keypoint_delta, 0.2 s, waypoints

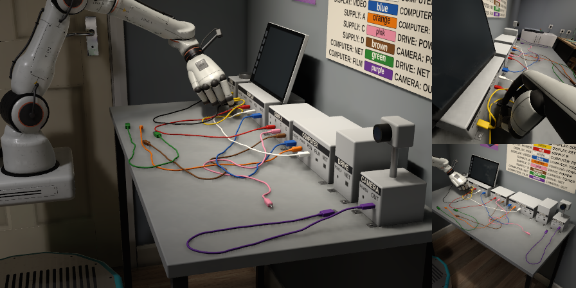R 43 498 1936, 45 89 10, 20 1 -98, 0, tips 23 55 154, 26 80 157, 9 64 88, -14 62 79, -32 59 72. Base. Camera 1327, 0 31 95, 100 1 0

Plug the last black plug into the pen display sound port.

R500503500516490511519490503t503514493i503485492m500501499r500500500l500501499 B500500500
